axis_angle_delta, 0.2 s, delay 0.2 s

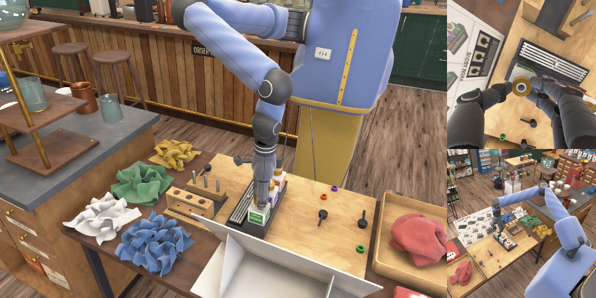R 806 -58 145, -2 0 -100, -93 -36 2, 27, tips 0 -27 176, 15 24 178, -15 19 177. Base. Camera 1486 165 803, -74 -38 -56, -45 89 -1

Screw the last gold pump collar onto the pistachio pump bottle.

position: -0.1 -0.1 -0.1; rotation: 0.00 0.01 -1.00 46.3; gripper: 1.2; thumb: 0.0 1.1 -0.3; index: 0.0 -0.9 -0.2; middle: 0.0 -0.4 -0.2
base: 0.0 0.0 0.0
